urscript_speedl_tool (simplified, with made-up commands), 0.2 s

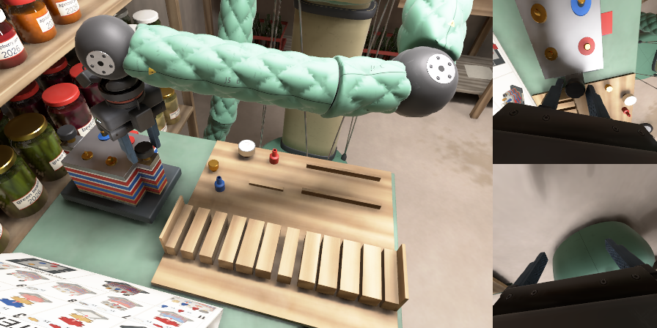R -107 1243 957, 45 87 20, -10 -18 98, 110. L -201 445 445, 0 100 1, 67 -1 75, 43. Base. Camera 1441, 0 74 67, 100 1 0

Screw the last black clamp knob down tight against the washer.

right: speedl(in_tool([0.000, 0.000, 0.000, 0.00, 0.00, 0.00]), a=5)
right: rq_move(0)
left: speedl(in_tool([0.000, 0.000, 0.000, 0.02, 0.00, -0.91]), a=5)
left: rq_move(154)
set_base([0.000, 0.000, 0.00])
